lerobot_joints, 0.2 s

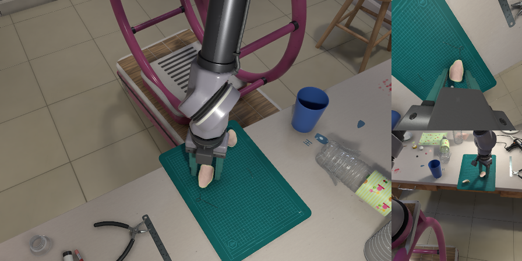R joints 31 62 -10 100 20 23 -19, 664 -448 764, 1 0 -100, -73 -68 0, 42. Camera 972 -698 1464, -48 34 -81, 58 81 0
{"j1.pos": 31.1, "j2.pos": 62.2, "j3.pos": -9.8, "j4.pos": 99.6, "j5.pos": 20.5, "j6.pos": 23.1, "j7.pos": -19.4, "grip.pos": 53}

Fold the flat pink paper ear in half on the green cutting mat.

{"j1.pos": 31.3, "j2.pos": 62.7, "j3.pos": -9.6, "j4.pos": 99.3, "j5.pos": 20.6, "j6.pos": 22.8, "j7.pos": -19.4, "grip.pos": 53}
